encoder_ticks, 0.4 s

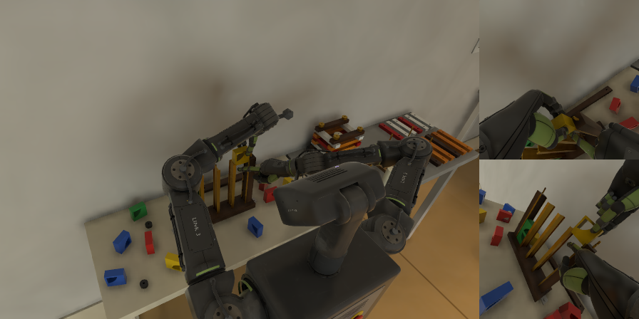R joints 116 64 -120 130 55 -36 51, 450 -151 921, 22 15 -96, 78 56 27, 0, tips 28 84 87, 27 144 97, 6 40 64, -10 38 59, -21 38 54. L joints 112 -3 -88 72 76 -89 75, 518 -111 1049, -1 2 -100, -100 -1 1, 18, tips 15 -31 124, 24 -64 125, 7 -64 125, -10 -43 56, -22 -42 51. Torso joints 324. Base. Camera -190 346 1736, 64 -40 -66, -49 -87 5
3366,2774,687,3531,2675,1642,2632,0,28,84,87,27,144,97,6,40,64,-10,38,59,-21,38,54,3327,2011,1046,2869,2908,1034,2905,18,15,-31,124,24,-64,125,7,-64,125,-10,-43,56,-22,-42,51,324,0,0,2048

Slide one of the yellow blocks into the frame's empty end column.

3365,2773,687,3531,2673,1641,2634,0,28,83,88,27,144,96,6,40,64,-10,38,59,-21,38,54,3317,2014,1040,2882,2900,1038,2916,4,18,-56,115,22,-51,121,6,-52,120,-10,-43,55,-21,-41,52,324,0,0,2048
